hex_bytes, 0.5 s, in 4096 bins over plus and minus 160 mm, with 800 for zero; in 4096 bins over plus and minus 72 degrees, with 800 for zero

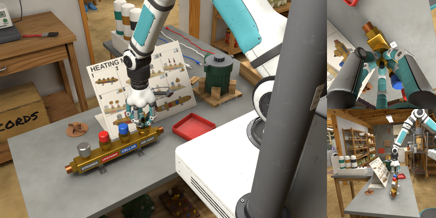R -98 660 836, 0 100 0, -82 0 -57, 18, tips 0 -16 145, 16 -4 146, 11 14 147, -9 15 146, -16 -4 147. Base. Camera 783, -2 59 81, 100 4 0

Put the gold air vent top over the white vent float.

80980C8028027FEE51FAD8008008007FB7F37F87F080B7F7800800800800800800800800800
